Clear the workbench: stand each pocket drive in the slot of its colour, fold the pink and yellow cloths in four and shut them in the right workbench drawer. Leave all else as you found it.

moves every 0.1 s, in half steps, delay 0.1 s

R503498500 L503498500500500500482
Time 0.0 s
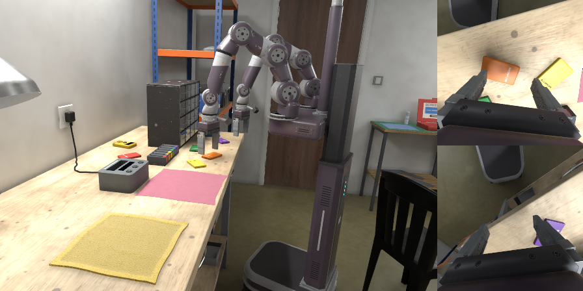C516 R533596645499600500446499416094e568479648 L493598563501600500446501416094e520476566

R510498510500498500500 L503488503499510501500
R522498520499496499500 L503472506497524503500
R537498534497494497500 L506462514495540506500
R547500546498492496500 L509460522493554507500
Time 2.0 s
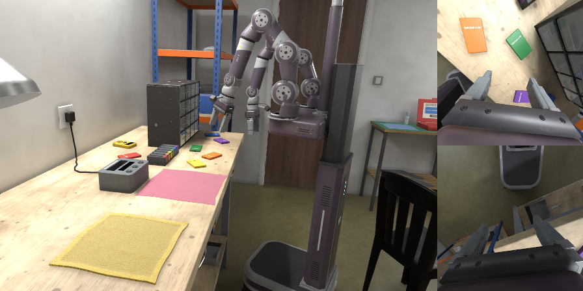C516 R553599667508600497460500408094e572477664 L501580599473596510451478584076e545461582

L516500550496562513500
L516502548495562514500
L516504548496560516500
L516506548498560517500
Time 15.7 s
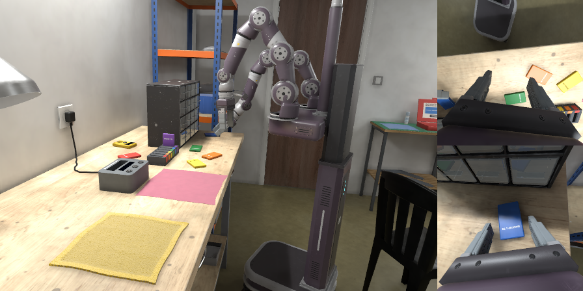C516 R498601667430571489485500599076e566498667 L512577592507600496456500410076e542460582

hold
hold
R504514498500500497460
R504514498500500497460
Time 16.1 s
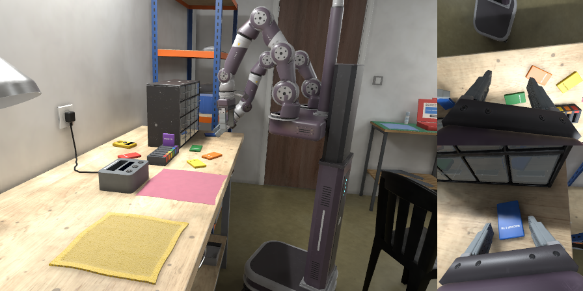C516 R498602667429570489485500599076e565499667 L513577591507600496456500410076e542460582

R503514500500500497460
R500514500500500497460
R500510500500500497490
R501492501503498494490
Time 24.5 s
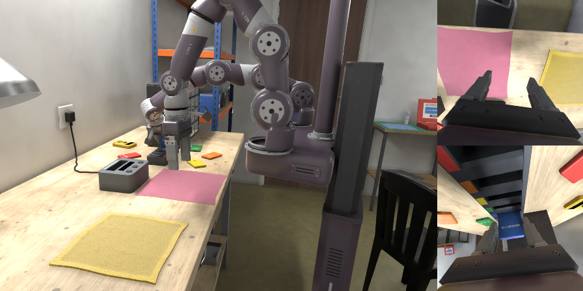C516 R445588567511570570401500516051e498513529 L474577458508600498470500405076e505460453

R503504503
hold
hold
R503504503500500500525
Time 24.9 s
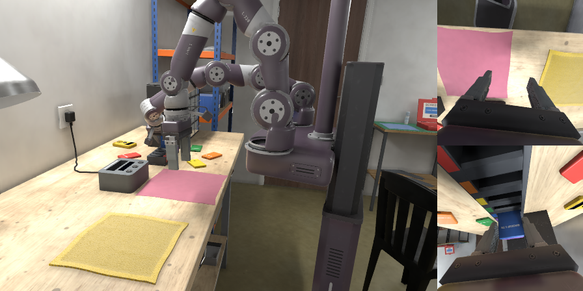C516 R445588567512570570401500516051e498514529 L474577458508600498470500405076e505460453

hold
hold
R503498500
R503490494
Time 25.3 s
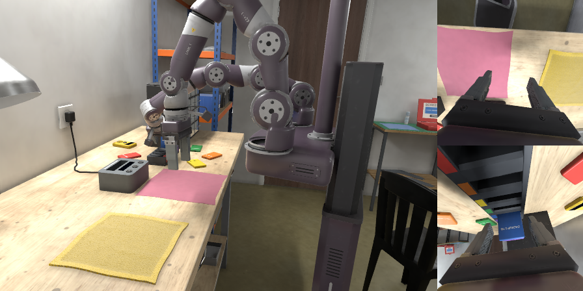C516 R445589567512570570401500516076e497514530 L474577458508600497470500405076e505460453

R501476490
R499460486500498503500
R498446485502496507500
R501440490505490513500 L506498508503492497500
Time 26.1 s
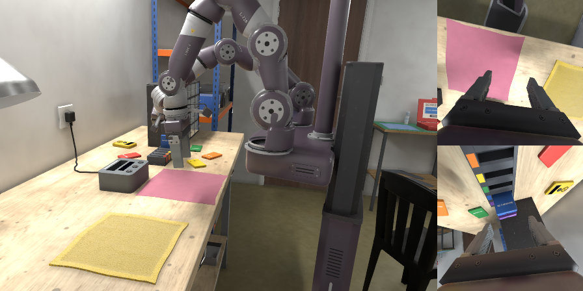C516 R446572565489566574402482501076e506495527 L476576465515599505490506401076e504460454

R551488512499474521500 L524494615516446477500
R564498513493470513500 L521496621516448480500
R575504513490466505500 L519496624516450480500
R582508511486464498500 L517498622518452481500
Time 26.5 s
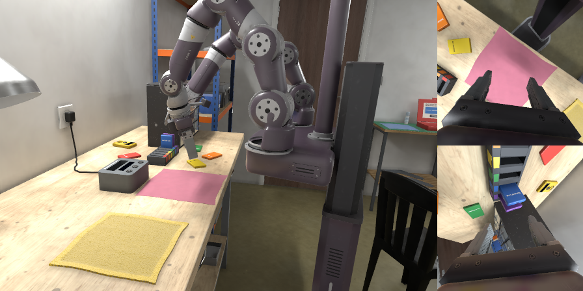C516 R457571567464564568407469481076e519481530 L480576489525594522530514406076e501462460

R590510509483462489500 L512502623516452482500
R592512509481462482500 L507504621515454484500
R595510509478464480500 L505504622514456483500
R595508509476466475500 L503506620515458484500
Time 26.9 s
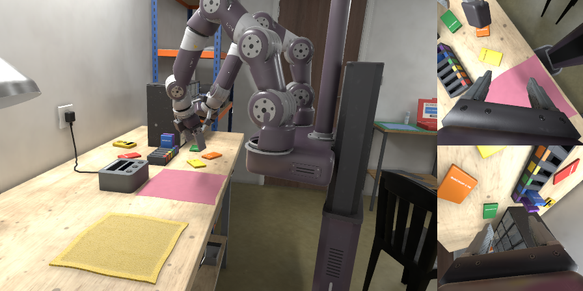C516 R477573569453575547413472458076e535471537 L482577515527588539562515423076e499467470

R597504508476468475500 L500508620515458484500
R597500508475472477500 L497508620514460485500
R599498508474476476500 L496510619514462485500
R597496508475476471500 L494512618514462485500
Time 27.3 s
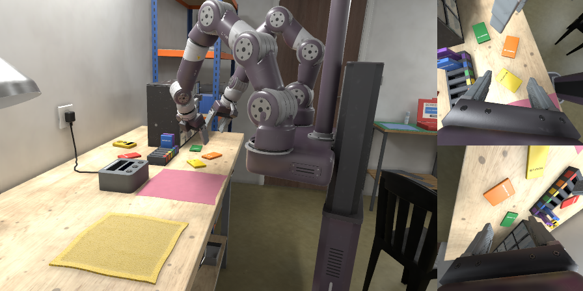C516 R498575571460589522420478444076e553466542 L482579541523581553583512446076e497473481

R589494507478478471500 L490514616512462487500
R582496505480476468500 L489516615512462487500
R574496506484472464500 L487516614512464487500
R562500506490470464500 L487516611511468488500
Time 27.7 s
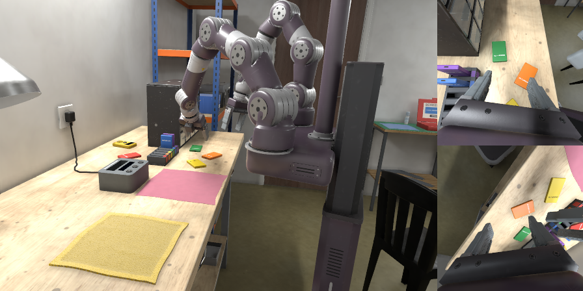C516 R517574571479598500428485433076e558459547 L480583566515575564596505472076e497483494

R547506508496466466500 L485516604510472490500
R530508506500468470500 L486516588507478493500
R513508504502474477500 L488512566
R501508501501484487500 L493506540
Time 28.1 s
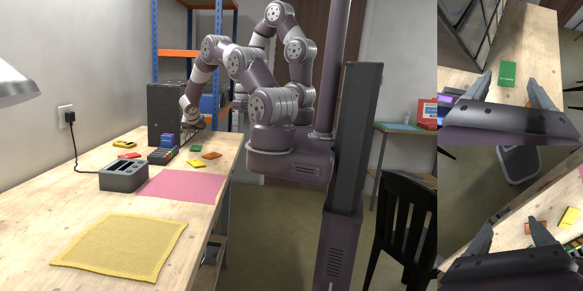C516 R527575572503600495443498418076e554459551 L477587587508571570599499489076e497494505

R500502500500492494500 L496502516
hold
hold
hold
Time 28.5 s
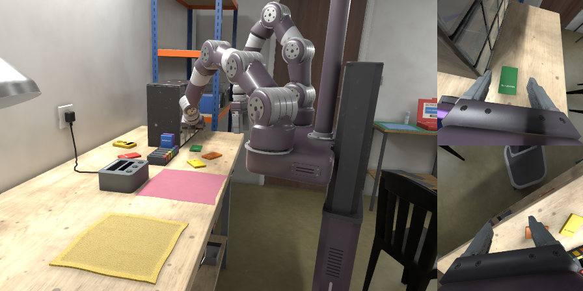C516 R527576573508600495447500415076e551460552 L476588591508571570599500489076e497498508

hold
R499500499
R497500497 L498498496
R497498494 L497498494
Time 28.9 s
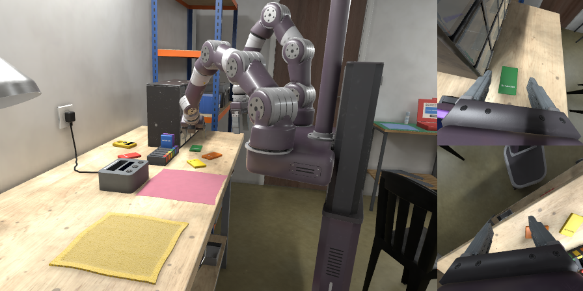C516 R526576573507600495447500415076e551460552 L476588591508571570599500489076e497498508

hold
L501498496
hold
L501502499
L504524498501498501500
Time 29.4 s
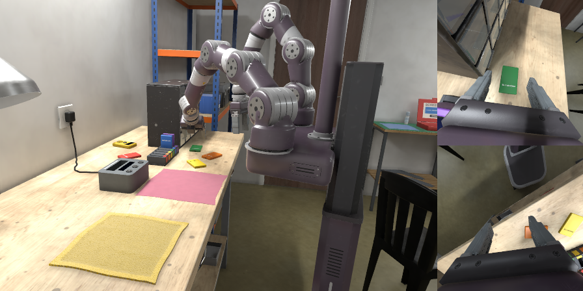C516 R526576572507600495447500415076e551460552 L476588590508571570599500490076e497498507

L508550500501494501500
L507560498
L504556498
L503542497
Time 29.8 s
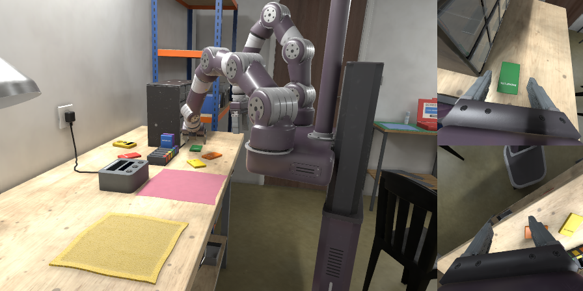C516 R526576572507600495447500415076e551460552 L477597591505571571600500492076e497504510

L500524497
L501510496
hold
hold
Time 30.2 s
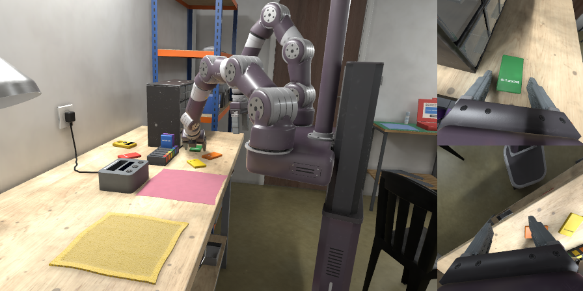C516 R526576572507600495447500415076e551460552 L477604590505571571600500492076e496510511

hold
L501498499500500500460
L500498497500500500460
L500498497500500500460
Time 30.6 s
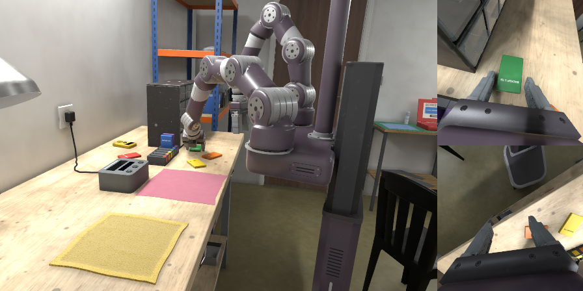C516 R526576573507600495447500415076e551460552 L477604591505571571600500492051e497510511

L500498497500500500490
L501496499500500500490
L503480497500502500490
L501462496497506503500
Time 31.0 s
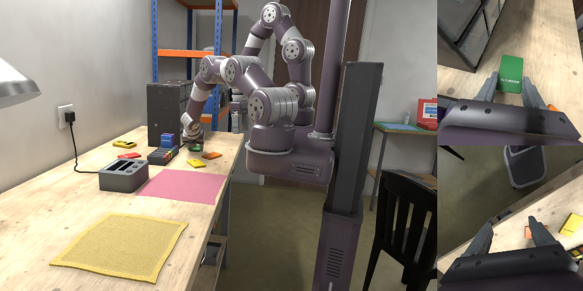C516 R526576573507600495447500415076e551460552 L477604590506571570600500492051e496509511

L504446487493522513500
L510440477490540523500
L513444466490550529500
L511454459491554530500
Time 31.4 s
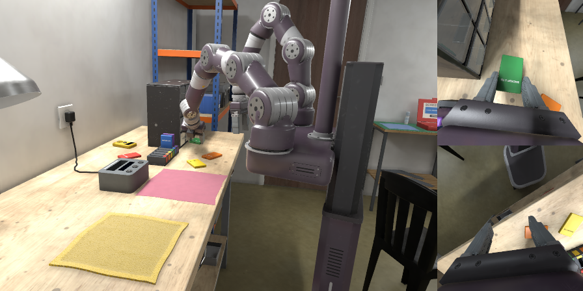C516 R526576572507600495447500415076e551460552 L478592588511575565595511472051e497500509

L510460454494556530500
L507464452494556530500
L503468453497556530500
L500470453501556531500
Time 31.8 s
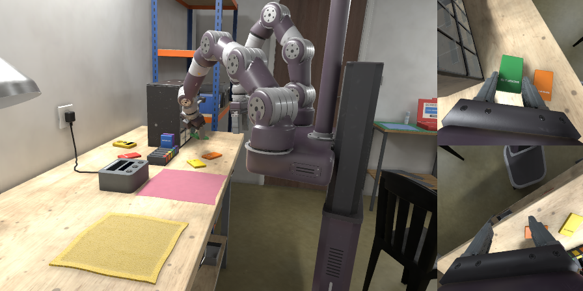C516 R526576572507600495447500415076e551460552 L479584579518581556572528436051e497491504

L494470454504556531500
L490470455505556530500
L487472455507556531500
L483472457508554532500
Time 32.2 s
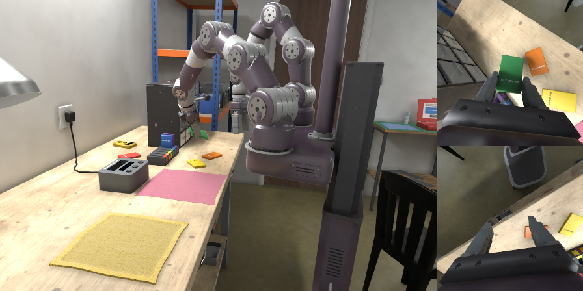C516 R526576572507600495447500415076e551460552 L478578570521584551532543416051e497485498

L479472461511554532500
L476474464513554533500
L470474467514552535500
L468476470514550535500
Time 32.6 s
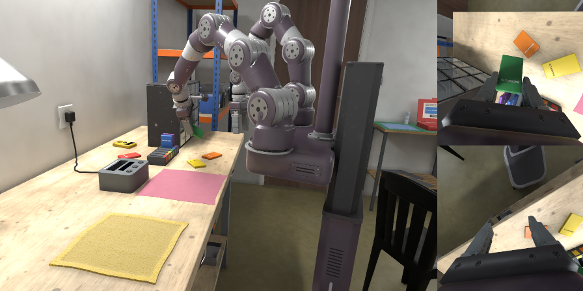C516 R526576572507600495447500415076e551460552 L473573562521584550486553416051e496480493

L466476474516548536500
L465478476516546539500
L462480479516546539500
L461482483517546540500
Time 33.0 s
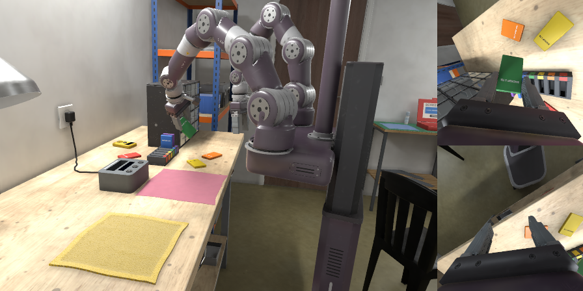C516 R526576572507600495447500415076e551460552 L465568557516583553444552436051e495478487

L460486487516544542500
L460488490517542543500
L462494494516542545500e486502492
L460498499516542545500
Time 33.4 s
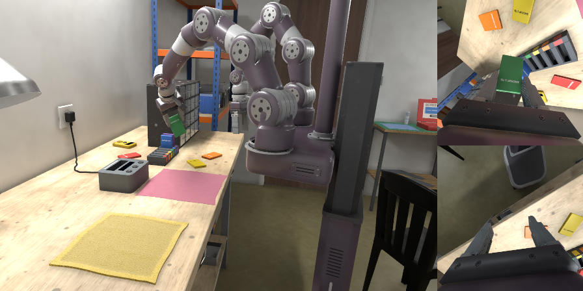C516 R526576572507600495447500415076e551460552 L456566555509580559413536465051e493478484

L462504503516542545500
L466514507514540546500
L472524512514538546500
L479534516514534543500
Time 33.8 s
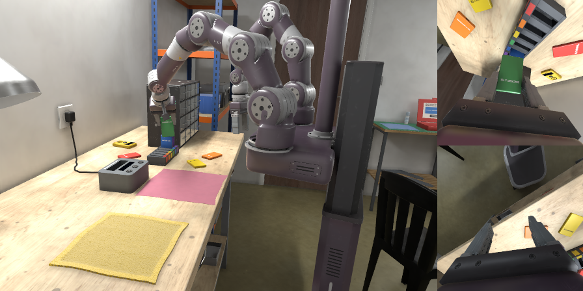C516 R526576572507600495447500415076e550460553 L448568556503575566400506497051e490481483

L488536516513528533500
L496532513508520524500
L502518507505510513500
hold
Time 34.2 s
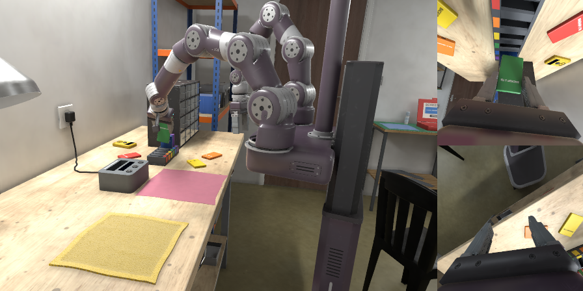C516 R526576572507600495447500415076e550460553 L445576560500570571403484516051e487489485

L501498499
hold
L501500499
L504510496
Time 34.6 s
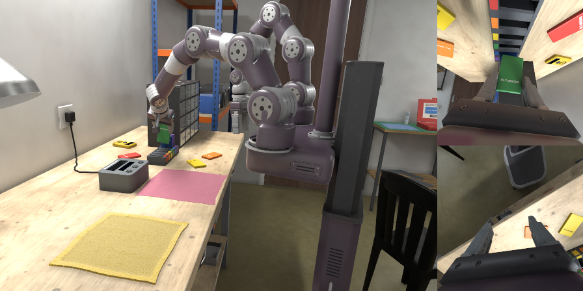C516 R526576572507600495447500415076e550460553 L445576560500570572403483516051e487490485

L505522494500502503500
L504524496
L503520497
L503516497
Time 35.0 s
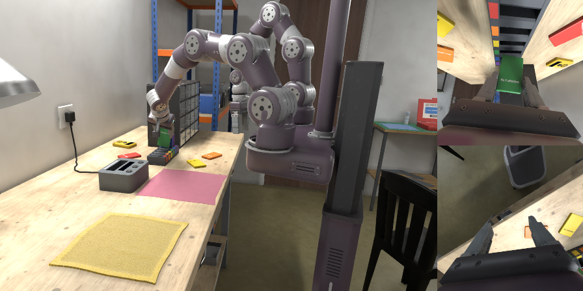C516 R526576572507600495447500415076e550460553 L446580559499570572403482517051e486492486

L503512497
L506508497500500497500
L508508497498500493500
L504506498498500487500
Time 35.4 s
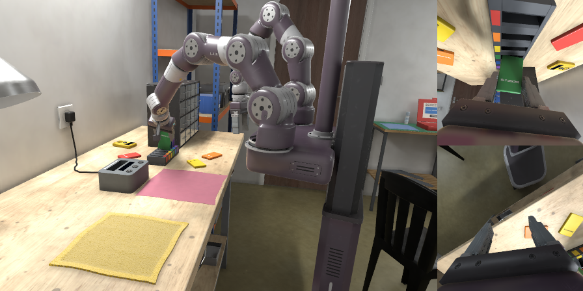C516 R526576572507600495447500415076e550460553 L447583559501570572403484517051e486494486

L496506499497500483500
L496510499496500480500
L494514497498500482500
L497518497498500487500
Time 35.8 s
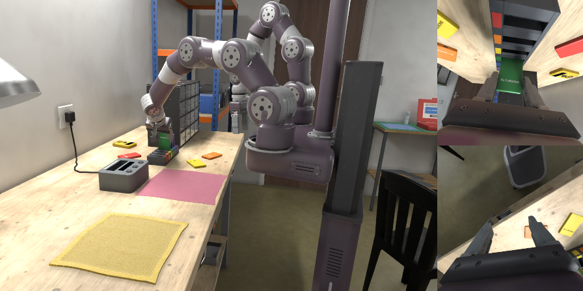C516 R526576572507600495447500415076e550460553 L445585560509571570402496517051e482497487

L500522497
L500518497
L500514497
hold
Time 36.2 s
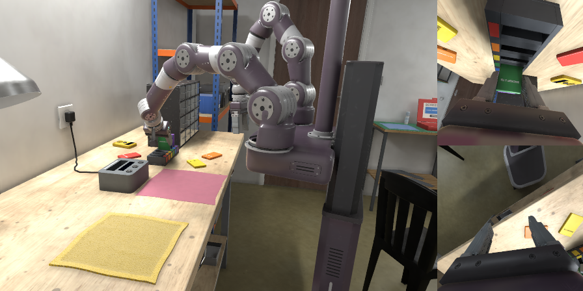C516 R526576572507600495447500415076e550460553 L445590560512571570401500517051e479502488

hold
L500500497500500500525
hold
hold
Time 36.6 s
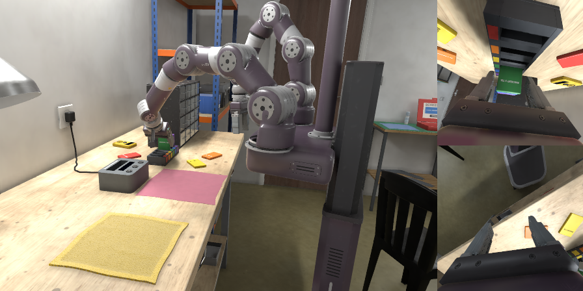C516 R526576572507600495447500415076e550460553 L445590560513571570402500517075e479503488

hold
R501498499501502501500 L503496497
R500498497500516503500 L501486493
R498500493499532504500 L499472486
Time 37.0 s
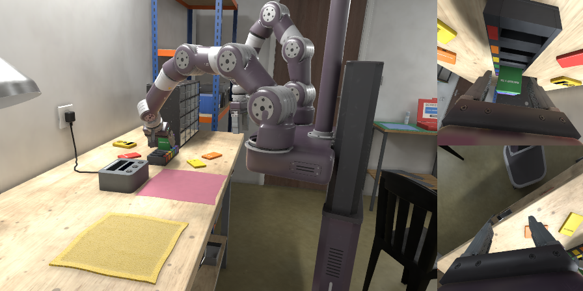C516 R526576572507600496446500416076e550460553 L445590559512571570401500517076e479503488

R492504488499546507500 L501458476
R488508483499558510500 L502450466499498501500
R484510477499564510500 L505452447496494499500
R479514472500566508500 L507458430493490496500
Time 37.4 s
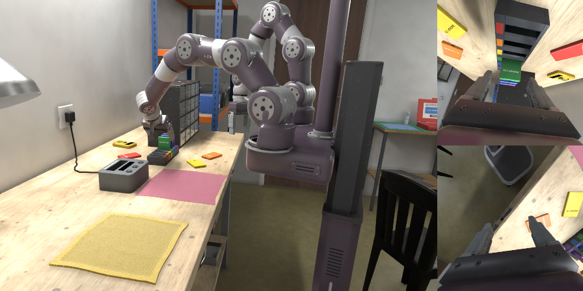C516 R524578570499600493419495442076e551460553 L444581554511571569401500516076e481495484

R475516471500566508500 L511464420490484493500
R472518468500566508500 L514468417487476491500
R470518467500564508500 L515472416484474488500
R469520466500564508500 L515474416481472488500
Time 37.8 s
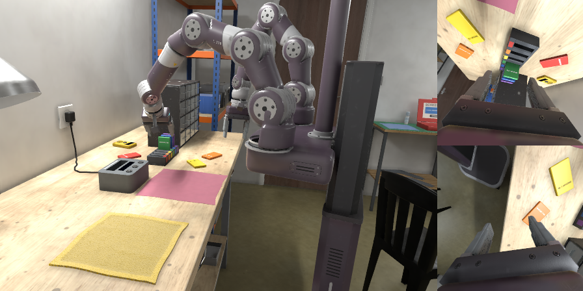C516 R518582564491599496401490488076e548461551 L447574537505576565400506501076e486483475

R468520464500566508500 L518478416481472488500
R466518463500566508500 L521480413481472488500
R465514465500564511500 L522482411481470488500
R463512466502564513500 L524484413480470489500
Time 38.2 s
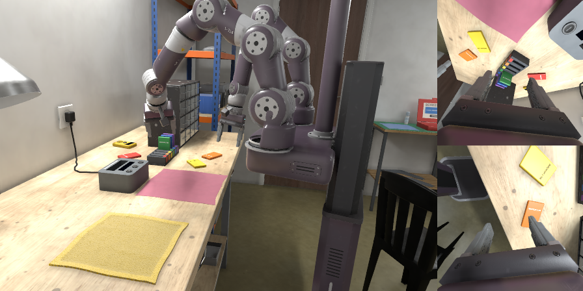C516 R511587556485599502408485536076e541464548 L450569519499584555403513479076e494472467

R463510466503564514500 L526488413478470488500
R462510467503564517500 L526492413480468487500
R463508469502564518500 L529496413480466487500
R465504470501562520500 L532496412478466485500
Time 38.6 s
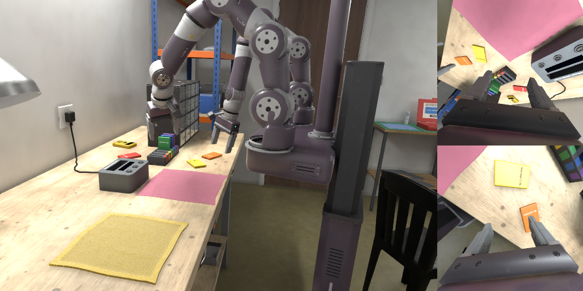C516 R503590549478597514437475574076e536467540 L455567500495591542412516455076e502464460

R468504473501562523500 L532498412477466487500
R469502474502562524500 L535504412477464487500
R469500474501560525500 L536508414477464487500
R469498477500558527500 L538510415475464485500
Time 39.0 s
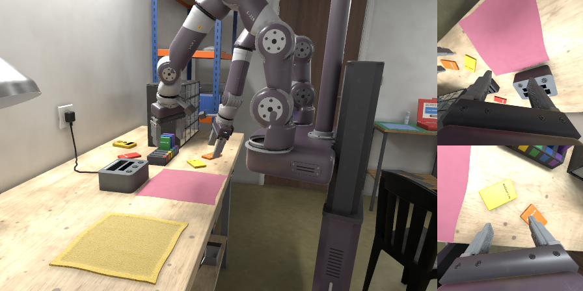C516 R495591544472592526482468593076e534471531 L462567482495596526429515431076e508459455

R470496480498558528500 L539514416474462484500
R471496481498558531500 L540518422475460485500
R474496484500558533500 L537522431475462485500
R477494484500558533500e486520465 L533524441477464487500e492504500
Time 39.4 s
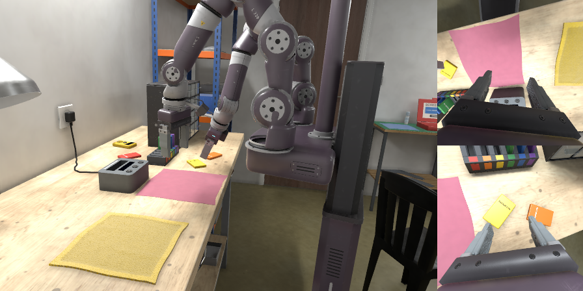C516 R489590539467586539531471591076e532476524 L470571465501600509452509413076e511458452

R477492487498556534500e485520467 L524522459481470488500
R480492489500554535500 L515516478487480491500
R483492492501552537500 L507508493491490495500
R486494495501548534500 L503502500496496499500
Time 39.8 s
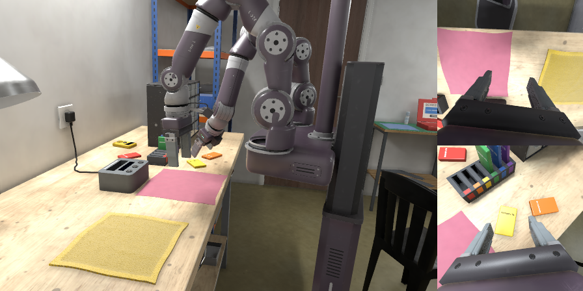C516 R484589536466578553571485569076e530480516 L474575457508600498470501405076e508459452

R491496497501538528500
R499498501502526521500 L503498500
R501498501502514513500
hold
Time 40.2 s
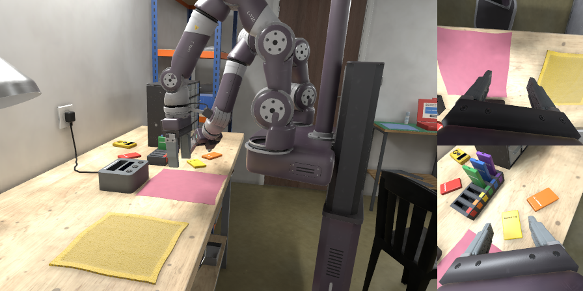C516 R482588536466571562588499548076e528485512 L474575457508600497471500404076e508460452

hold
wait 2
R503500503 L503498503
R504500504 L504498504
hold
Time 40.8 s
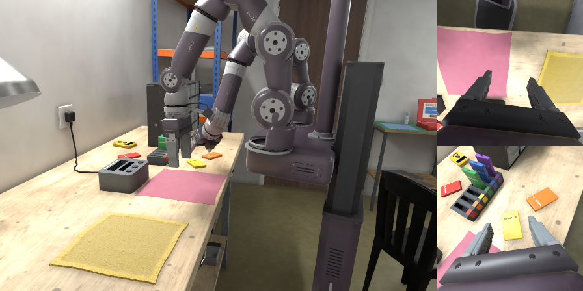C516 R482589536466570563588500547076e528486511 L474575458508600497471500404076e508460452

L504498501
hold
hold
R501524499499502501500
R497550497
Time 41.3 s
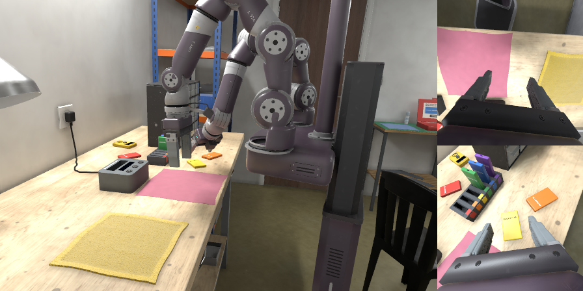C516 R482589536466570563588500547076e528486512 L475575458508600497471500404076e508460452

R499558499
R501554499
R503540500
R503524500
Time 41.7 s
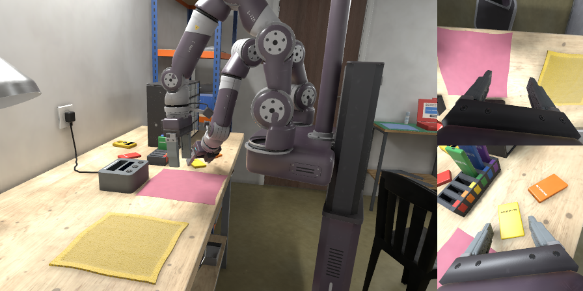C516 R482601536467570563589500546076e523495509 L474575458508600497471500404076e508460452

hold
hold
R504508501497500497500
hold
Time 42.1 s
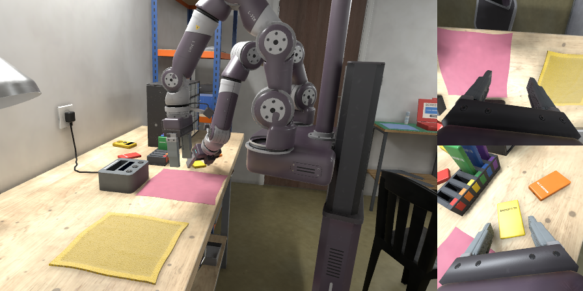C516 R482602536466570563588501547075e522498509 L475575458508600497471500404076e508460452

hold
R504508501499500499460
R504508501499500499460
R501508501497500497460
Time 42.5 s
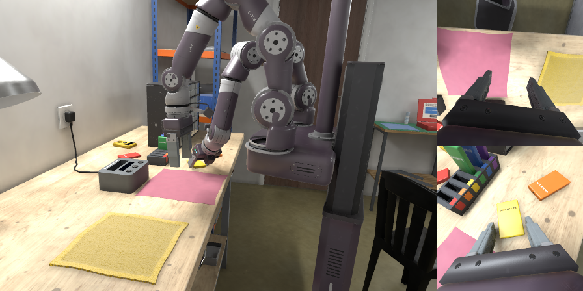C516 R482602535466570563588501547051e522497509 L475575458508600497471500404076e508460452

R500508503497500497490
R500504503499500499490
R500488503498498496490
R499464504498494493500
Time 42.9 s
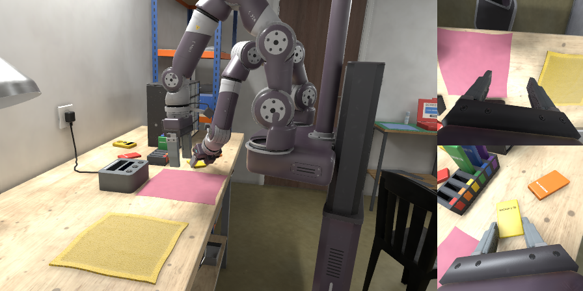C516 R482602535466570563588500547051e522497509 L475575458508600497471500404076e508460452

R493438505501480482500
R487428505506464470500
R479430505510454466500
R472438507511452464500
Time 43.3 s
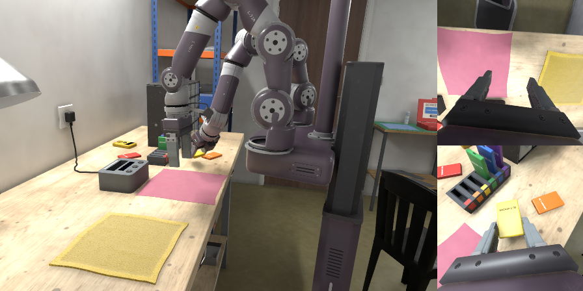C516 R479590536467575558576486563051e525486513 L475575458508600497471500404076e508460452

R465446508513452466500
R462452508516452468500
R462458511519452468500
R462464511520452467500
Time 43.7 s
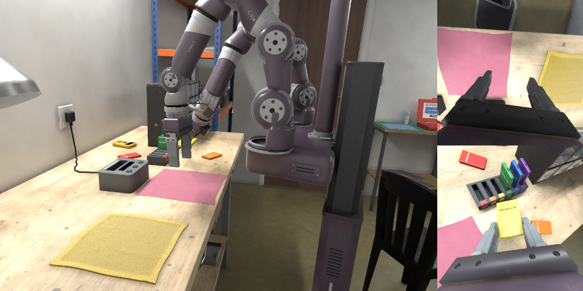C516 R472579538466577553543463582051e527477518 L475575458508600497471500404076e508460452

R461468513520452467500
R459472514523454467500
R459476514523456464500
R461480513523456464500
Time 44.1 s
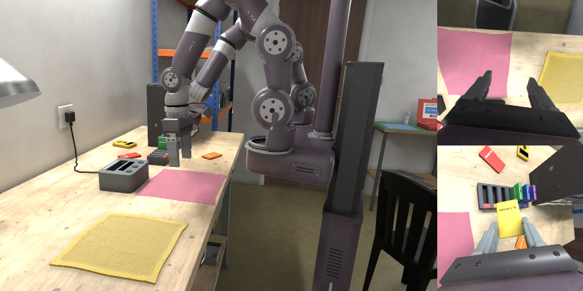C516 R463572541467577554502443582051e524475520 L475575458508600497471500404076e508460452

R462484514523458461500
R465488517524460459500
R467492515522462458500
R468494517521462457500
